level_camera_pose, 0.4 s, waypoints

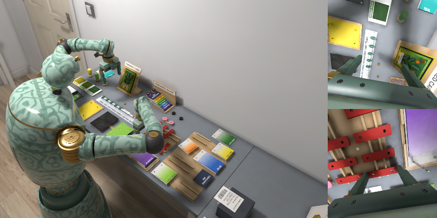R -104 1076 994, 1 100 -1, -66 0 -75, 80. L -312 937 1327, 0 100 1, 65 -1 76, 110. Base. Camera 1096, 0 67 74, 100 0 0
R474769498501600499434500425080 L422734582500600501565499576110 B500500500

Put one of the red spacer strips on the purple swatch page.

R474766498501600499434500425075
